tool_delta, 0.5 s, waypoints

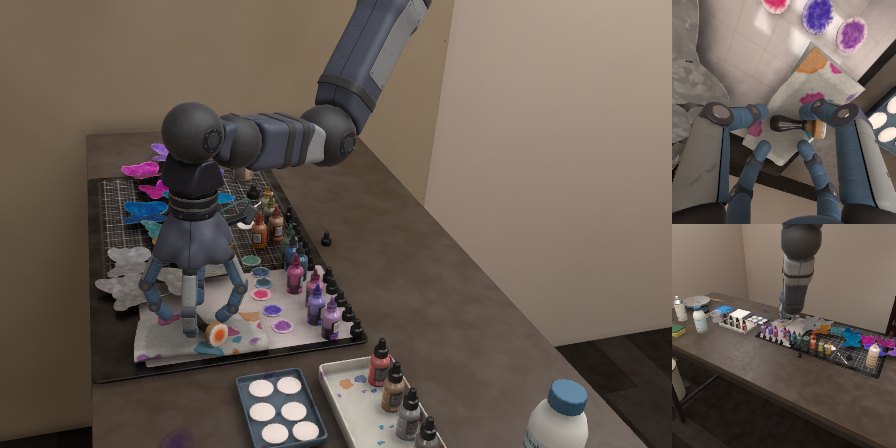R -150 544 741, -2 100 -2, 7 -2 -100, 54, tips 0 -35 146, 35 0 146, 0 35 147, -36 0 146. Base. Camera 1489, 3 47 88, 100 -7 0

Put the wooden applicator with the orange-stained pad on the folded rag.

R483519452490491500501t500500500i500500500m500500500r500500500 B500500500
